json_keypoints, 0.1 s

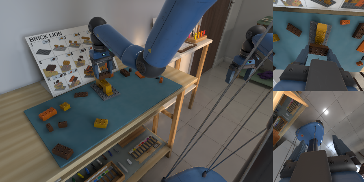R 246 -251 92, 0 0 -100, -21 -98 0, 94. L 527 351 110, 0 -1 -100, 21 -98 1, 62. Camera -216 516 539, 74 -34 -58, -41 -91 2
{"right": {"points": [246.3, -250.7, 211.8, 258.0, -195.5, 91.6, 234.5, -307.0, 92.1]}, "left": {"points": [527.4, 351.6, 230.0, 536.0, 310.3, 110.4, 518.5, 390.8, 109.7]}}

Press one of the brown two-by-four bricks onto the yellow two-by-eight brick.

{"right": {"points": [246.3, -250.9, 211.8, 257.9, -195.6, 91.5, 234.4, -307.2, 92.0]}, "left": {"points": [527.3, 352.7, 225.7, 534.9, 316.5, 106.0, 519.5, 387.3, 105.5]}}
